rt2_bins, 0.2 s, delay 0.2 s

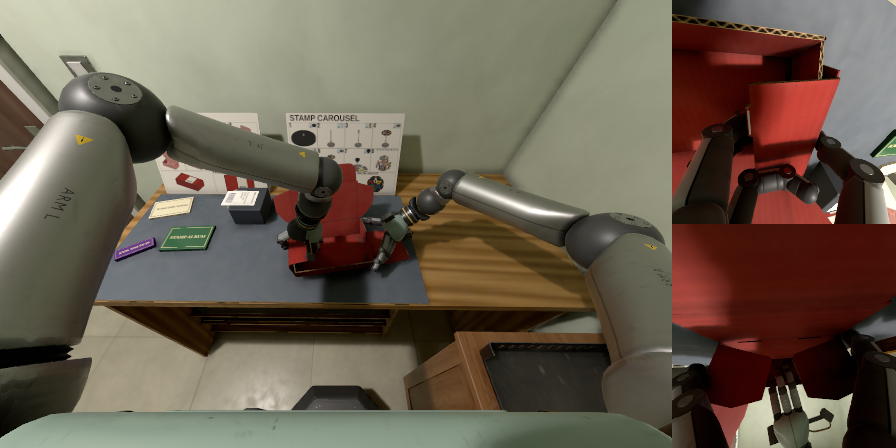R 558 -91 40, -18 76 -63, -98 -22 1, 126, tips 0 -95 132, 23 73 146, 0 83 141, -23 102 128. L 538 112 60, 16 28 -95, -18 95 25, 55, tips 0 39 145, 23 -30 152, 0 -34 143, -23 22 98. Base. Head 0 48. Camera 135 -2 611, 67 0 -75, 0 -100 0

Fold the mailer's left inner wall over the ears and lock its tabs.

0 125 127 129 128 126 125 0 128 134 132 128 127 129 128 124 130 128 126 130 128 128 128 128 128 128 149 128 129 128 128 128 128 128 128 128 128 128 128 128 128 128 128 128
